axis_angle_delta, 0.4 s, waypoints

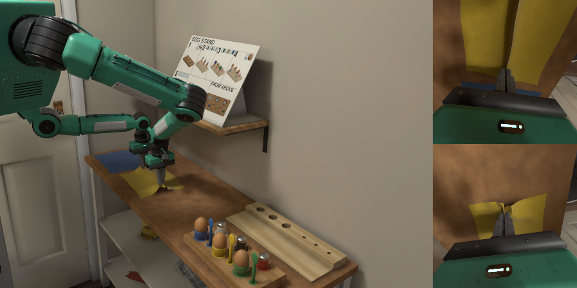R 524 -181 41, 5 0 -100, -93 35 -4, 2. L 589 -11 39, 3 0 -100, -94 33 -3, 2. Base. Camera -479 -1172 741, 76 54 -35, 59 -81 3

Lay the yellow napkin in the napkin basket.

right position: -0.5 0.5 3.5; rotation: -0.34 -0.92 0.21 4.4; gripper: 0.1
left position: -0.9 0.6 3.4; rotation: -0.28 -0.94 0.21 4.4; gripper: 0.2
base: 0.0 0.0 0.0
